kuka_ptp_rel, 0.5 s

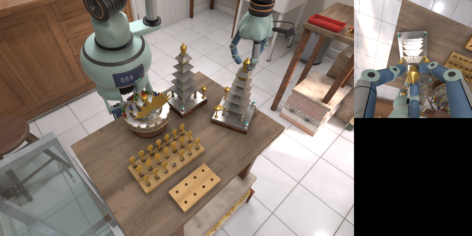R joints -29 27 83 -4 64 122, 473 264 256, 0 0 -100, -2 -100 0, 31, tips 0 -24 146, 22 8 146, -18 14 146. Torso joints 272. Base. Camera 856 -201 655, -57 31 -76, 51 86 -3

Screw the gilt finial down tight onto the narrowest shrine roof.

PTP_REL {A1 -0.06, A2 -0.10, A3 -0.31, A4 0.01, A5 0.42, A6 0.03}
GRIP(27.5)
SET_thumb({thumb_x 0.0, thumb_y 4.1, thumb_z 0.0})
SET_index({index_x -5.5, index_y -1.0, index_z 0.0})
SET_middle({middle_x 4.1, middle_y -4.2, middle_z 0.7})
